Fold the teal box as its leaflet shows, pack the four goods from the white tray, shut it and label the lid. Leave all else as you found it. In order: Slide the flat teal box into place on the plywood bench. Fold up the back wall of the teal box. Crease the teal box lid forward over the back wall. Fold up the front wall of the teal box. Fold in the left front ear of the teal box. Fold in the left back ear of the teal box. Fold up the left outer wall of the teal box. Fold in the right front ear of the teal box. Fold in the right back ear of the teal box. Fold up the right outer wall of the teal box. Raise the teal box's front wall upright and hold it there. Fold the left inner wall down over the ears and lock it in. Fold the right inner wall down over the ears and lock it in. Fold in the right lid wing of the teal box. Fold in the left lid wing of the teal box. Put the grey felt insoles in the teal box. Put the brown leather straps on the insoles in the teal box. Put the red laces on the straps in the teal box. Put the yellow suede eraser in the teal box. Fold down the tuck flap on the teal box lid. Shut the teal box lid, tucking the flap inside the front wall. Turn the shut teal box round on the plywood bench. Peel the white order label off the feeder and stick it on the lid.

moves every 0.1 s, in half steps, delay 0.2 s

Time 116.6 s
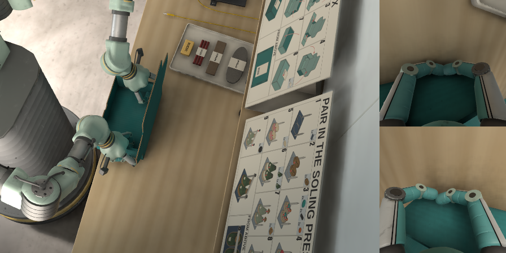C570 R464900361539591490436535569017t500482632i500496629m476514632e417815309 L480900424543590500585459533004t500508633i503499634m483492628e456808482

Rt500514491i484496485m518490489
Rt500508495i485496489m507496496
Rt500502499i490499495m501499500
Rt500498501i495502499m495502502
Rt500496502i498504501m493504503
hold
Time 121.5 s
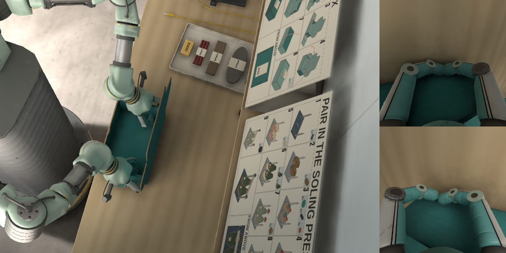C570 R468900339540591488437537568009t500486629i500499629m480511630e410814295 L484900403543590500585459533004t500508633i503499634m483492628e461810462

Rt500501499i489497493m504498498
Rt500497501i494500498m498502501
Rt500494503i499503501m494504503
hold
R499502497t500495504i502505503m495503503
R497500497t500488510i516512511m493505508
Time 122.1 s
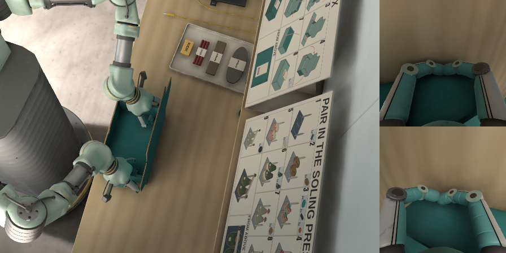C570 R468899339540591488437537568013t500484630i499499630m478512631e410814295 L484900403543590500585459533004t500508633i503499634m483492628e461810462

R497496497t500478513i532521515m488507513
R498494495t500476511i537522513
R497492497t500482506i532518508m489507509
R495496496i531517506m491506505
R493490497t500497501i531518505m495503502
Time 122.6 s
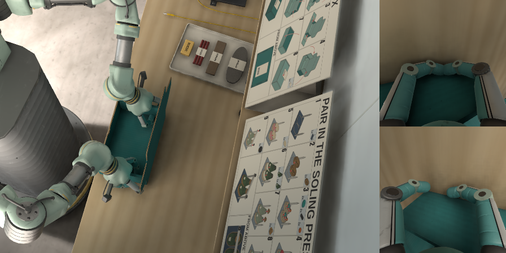C570 R469898339541590489437537568051t500460645i518511641m466519644e409813294 L484900403543590500585459533004t500508633i503499634m483492628e461810462

R488480497i531518504m499500500e498480495
R482466497i530518503m501499499e497466492
R477452499t500501500i526516501e494458489 Le500510494
R474440500i519513500m501500500
R475428503i506505500
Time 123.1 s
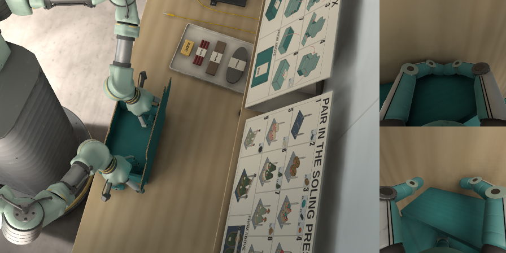C570 R468893339541590489436537568079t500454646i545525647m461523647e409808293 L484900403543590500585459533004t500508633i503499634m483492628e461810462

R476422501502500501500i488493501
R477420493504498501500i482490500
R477418471510492506500i484490500
R476420443520482510500
R479420414529474514500
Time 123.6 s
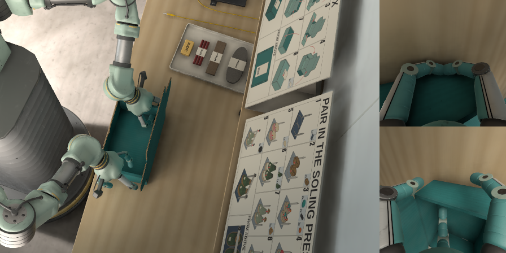C570 R463880339541591490436536568079t500455646i545526647m461523647e405799289 L484900403543590500585459533004t500508633i503499634m483492628e461810462

R485424393536468517500i498499500
R515430398538470513500
R557446424535474510500
R589464462530482506500
R598482499522490505500
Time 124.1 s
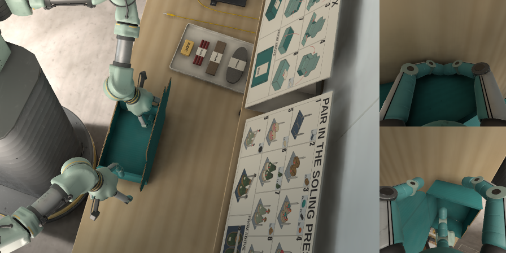C570 R461867323532594513423517562074t500455646i539523647m461523647e388795273 L484900403543590500585459533004t500508633i503499634m483492628e461810462

R579490530516498502500
R547494554513502501500
R521496560e532502528
R505496558506504500500
R499496545
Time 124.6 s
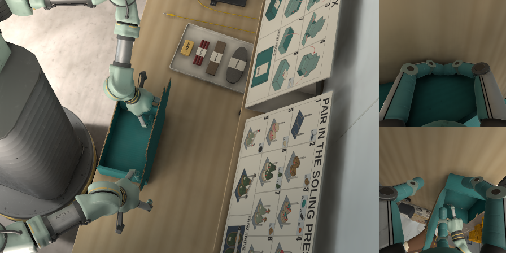C570 R475863325528592528420507559074t500455646i539523647m461523647e396798280 L484900403543590500585459533004t500508633i503499634m483492628e461810462

hold
hold
hold
hold
hold
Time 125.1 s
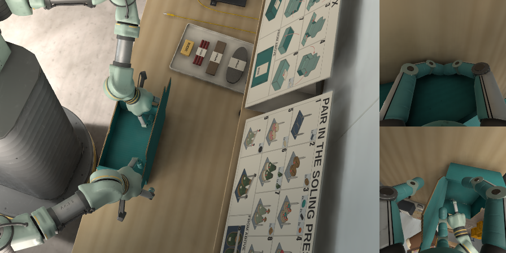C570 R476863332528591529421505561074t500455646i539523647m461523647e398797281 L484900403543590500585459533004t500508633i503499634m483492628e461809462

R494498504506518500500
R490496509512536503500
R485492511518556503500
R481490514520566504500
R480492518522572500500
R478494521522576494500
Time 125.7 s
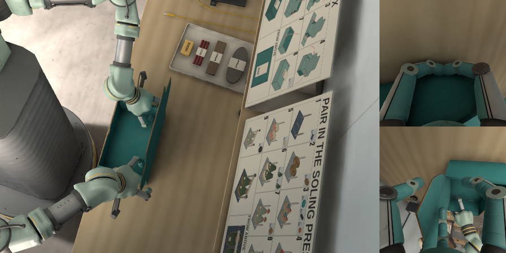C570 R474862333534590528436500577074t500455646i539523647m461523647e396798279 L484900403543590500585459533004t500508633i503499634m483492628e461809462

R479496524522576489500
R480496529522576487500
R480492533523576490500
R482492538523572492500m499499500e513512510
R477498547509550495500m498499500
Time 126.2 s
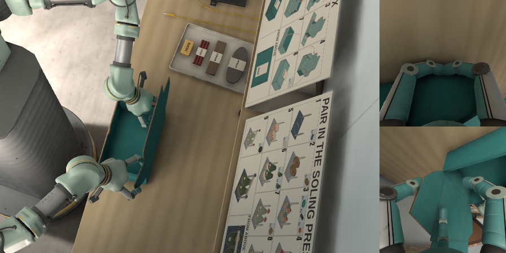C570 R471861337550584520479490597074t500454646i539523647m463523647e393800276 L484900403543590500585459533004t500508633i503499634m483492628e461810462

R471504555488520497500
R466510557471486503500m497499500
R467512556458462507500t500503500m498500500
R472512547453448509500m500501500
R480510539452440511500e539444553
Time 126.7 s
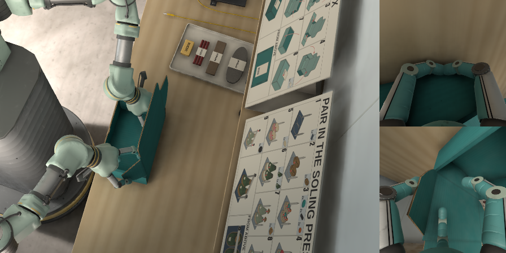C570 R466862346554584508492496600075t500453647i539523647m461522647e399797283 L484900403543590500585459533004t500508633i503499634m483492628e461810462

R487506533454436512500t500505500
R492506529454434512500
R501504529454432512500
R513502527455432510500t500504500
R527504524452434507500
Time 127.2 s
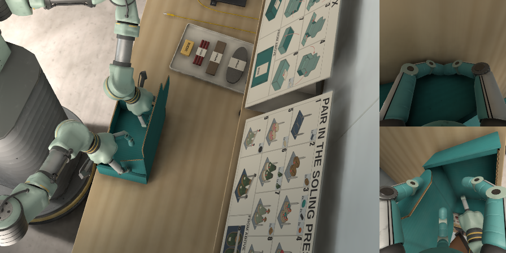C570 R463864352547588502454523586074t500455647i539523647m461523647e406787292 L484900403543590499585460533004t500508633i503499634m483492628e461810462

R539506522451438504500
R553512517451442498500t500501500e541472581
R563516515454448492500
R568518508463456489500t500499500
R561518503472466489500
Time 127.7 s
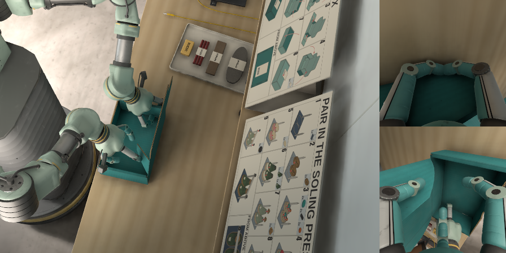C570 R470865356547588492426544551072t500458647i539523647m461523647e412781306 L484900402543590500585460533004t500508633i503499634m483492628e461810462

R544512498t500498500
R523506496t500497500
R491498496504502501500t500496500
R462492498513512505500t500495500
R429482493524524510500
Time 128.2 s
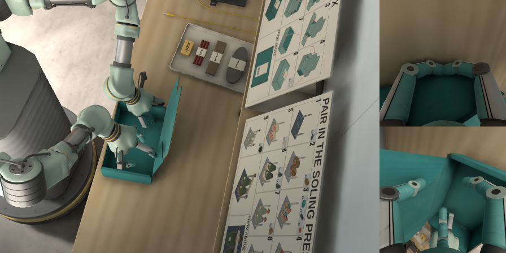C570 R477868356552585489422552534072t500458646i539523647m461523647e415782311 L484900402543590500585459533004t500508633i503499634m483492628e461810461

R406476486533534515500
R393480465532540522500t500497501e449488419
R391486445527542530500
R394494427512538544500
R404506429498532558500t500502500
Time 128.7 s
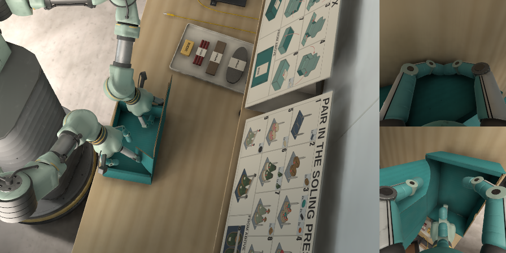C570 R462865352542591495427537557075t500453647i539523647m461523647e408780299 L484900402543590500585459533004t500508633i503499634m483492628e461810461

R432542460489522558500
R464580494483514552500
R493610512486506535500
R510620513
R515610506
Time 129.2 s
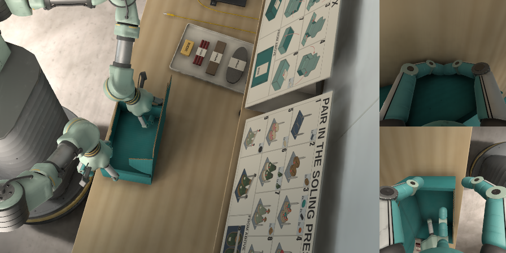C570 R449874344509599486428516567074t500455647i539523647m461523647e410783300 L484900402543590500585459533004t500508633i503499634m483492628e461810461

R515596500497500501500
R512576498
R509562499
R506550500
R504542500
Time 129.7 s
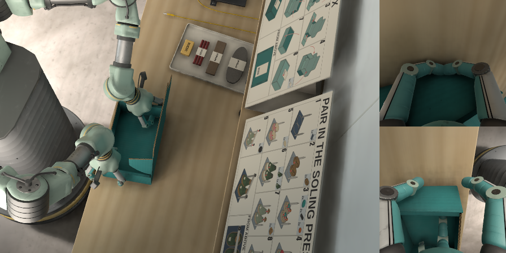C570 R451892345506599484427515567074t500455647i539523647m461523647e415796305 L484900402543590500585459533004t500508633i503499634m483492628e461810461

R503530499m500499500
Li477512476
Rm497498501
hold
Rm495499503
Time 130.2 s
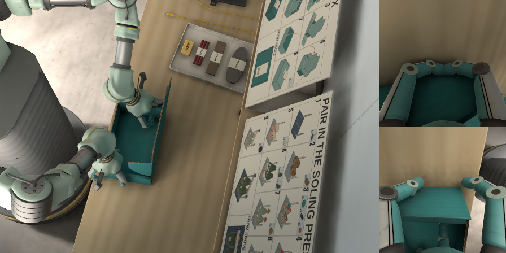C570 R452896346507599485427515567072t500455647i539523647m464523645e416800305 L484900402543590502585459533004t500508633i504499634m483492628e461810460

hold
Rm494499503 Li477512477
Rm493498503 L499510504t500493495i487506490m507502500
Rm492498504 L499506504t500516509i512492507m494495511
L499502504t500529513i533480513m479486518
Rm491498504 L499500504t500531512i535479511m477485515
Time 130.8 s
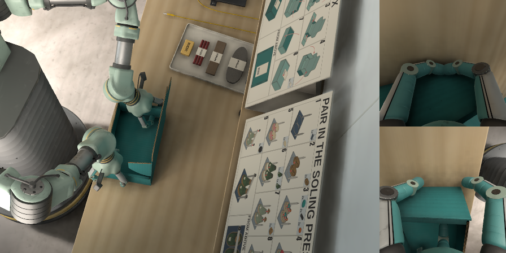C570 R452896346507599486427514567072t500455647i539523647m464523645e416800305 L484900402543590502585459533006t500510634i504499635m484492631e461810460

Rm490498503 L498498506t500525506i538476510m473483513
Rm489499503 L494500504i537476506m472482509
Rm489499502 L492492503i536475504m474481506
Rm488499502 L485482505i535475503m477481503
Rm487499502 L480466507i533476502m484484501
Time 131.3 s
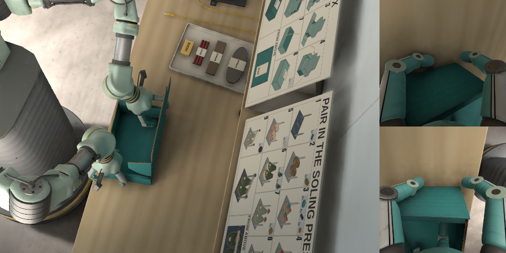C570 R452896346507599486427514567072t500455647i539523647m464522646e416800305 L484897402544590499585458533064t500544647i529486643m461481647e461807462

L475450507i529477501m497495500e499456504
Rm486499502 L475438509i522481499m510507499e497448507
Rm486499502 L475428507i507492499m514510499e496442511
Rm485499502 L478418511497502503500i484510502m512509499
L483414521493504506500i478515502
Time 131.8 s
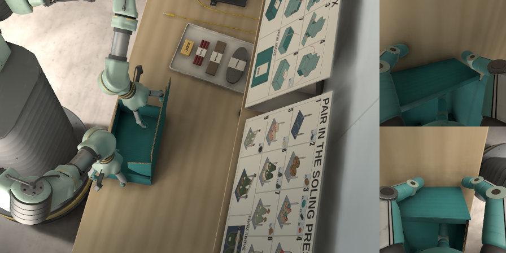C570 R452896345506599486427514567073t500455647i539523647m464523646e415800304 L480888403544590500585459533098t500545647i562461645m455473648e460800464

Rm484499502 L494412547485512516500i480514501m503502499
Rm484499502 L507412574478518523500i489508500
Rm483498502 L522412595470524531500
L536414597464528535500
Rm483498502 L564428565464524531500
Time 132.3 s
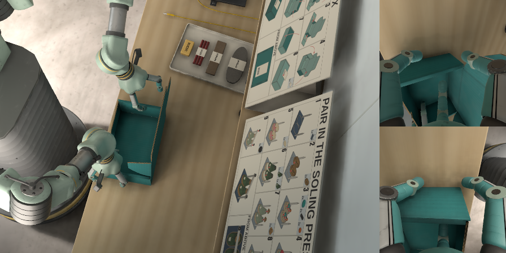C570 R452896345506599486427514567073t500455647i539523647m463523646e415800304 L479872412534593489591470529074t500545647i540476647m461478646e454792484

Rm482499502 L591448522469518524500
L593470477476510516500
Rm481500502 L579484448482504512500
L541492435486500507500e531506446
Rm480500502 L508494432490498504500e522498455
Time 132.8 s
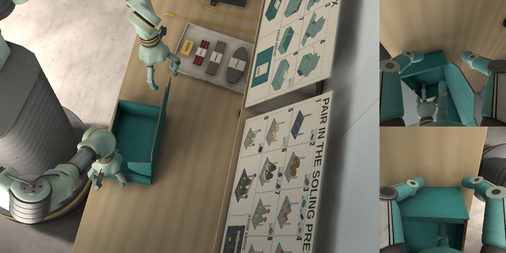C570 R452896346506599486427514567073t500455647i539523647m463522646e415800304 L493863417517593468597490523074t500545647i539477647m461478646e448793495

L485496440492498503500e516496466
Rm479500502 L479496451495496502500e514500471
L484496465
hold
Rm479500501
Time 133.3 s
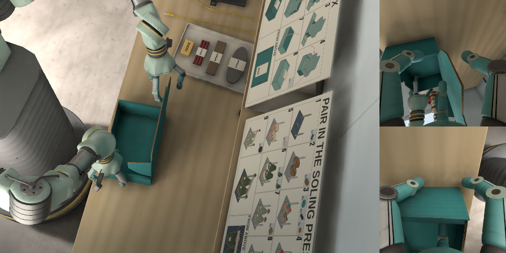C570 R452896345506599486427514567073t500455647i539523647m463522646e415800304 L493862406515592463597494525074t500545647i539477647m461478646e452793489

Rm478500501
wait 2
L494498498496482505500
Rm477500501 L488496497491464507500
L481492494485444509500
L477492493483434510500
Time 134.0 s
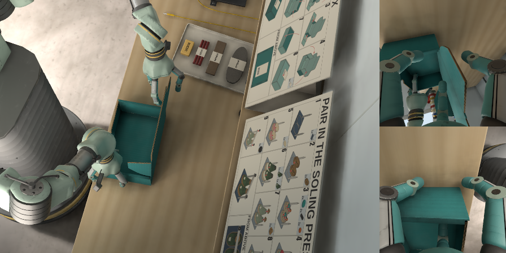C570 R452896345506599486427514567073t500455647i539523647m462522646e415800304 L492862405515591462596495528074t500545647i539477647m461478646e452793489

L473492491480428507500
Rm476501501 L472494489480426503500
L469496485477424499500
L469494481476424497500e504510495
L470492477475422498500
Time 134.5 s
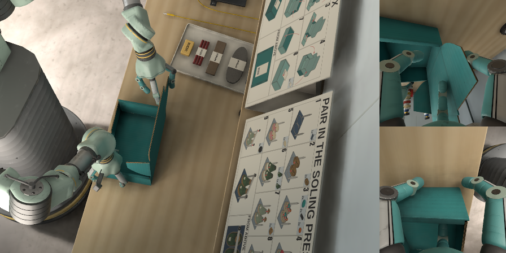C570 R452896345506599486427514567073t500455647i539523647m462522646e415800304 L488861404528588462575504565074t500545647i539477647m461477646e450795492

L468492472476428501500
Rm475501501 L460498466490450498500m497501501
L453504462509480495500
Rm475501500 L449510462528514490500m497501501
L450512465539538488500t500498500m499500500e524458415
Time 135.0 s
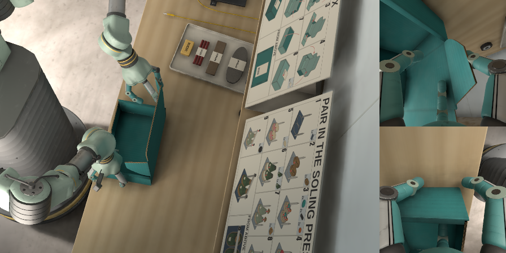C570 R452896345506599486427514567073t500455647i539523647m462522646e415800304 L482860400545583467541514590074t500546647i539477647m462478647e453797486

Rm478503500 L456510469546554488500t500497500e517450421
L464508472547562491500t500496500m501499500
Rm484502501 L472506474547564491500t500495500
R497514497m489504502 L481504473547566491500t500494499
Rm494504502 L488502471547566491500
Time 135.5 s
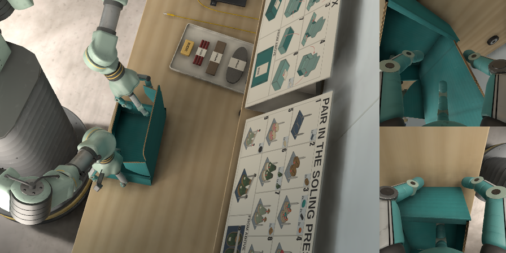C570 R452896345507599487427514567080t500455647i539523647m450520646e415800304 L474862394544587477562489578076t500547647i539477647m461478647e457788472

Rm498504502 L499502470547568491500e500452425
Rm503504502 L512502466548566487500t500496499
Rm507503502 L524504462548564483500
Rm510502502 L538510459544558477500
Rm513502502 L551514458538552475500
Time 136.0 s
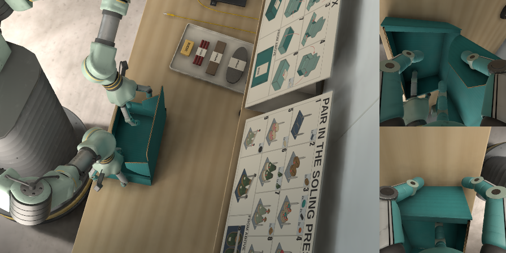C570 R453896346508599487427515567084t500455647i539523647m444521647e415800304 L473864389542590485586467539073t500544646i539477647m461477647e457780459

Rm516502502 L558518463529544475500
Rm518501502 L557516471522534479500t500501501
Rm520501501 L540512482512522486500t500503501
Rm523500501 L521506491t500504501
Rm525500500 L492496503497498501500t500505501
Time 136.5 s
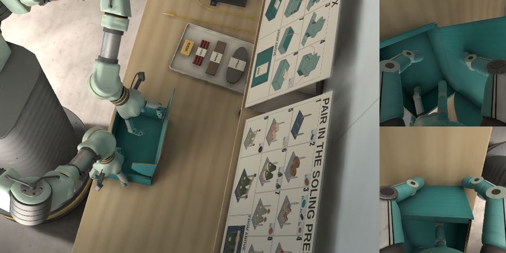C570 R453896346508599487428515568083t500455647i539523647m446522647e415800304 L483867383551585491586449504071t500540646i539477647m461477647e458779447

Rm521501499 L469490518492488510500t500507501e499498523
Rm516502499 L442482532484476519500t500507501e499494551
Rm511503500 L422478548476466527500t500507501e497494572
Rm505504501 L418478570478460532500
Rm499505503 L422484591485458537500
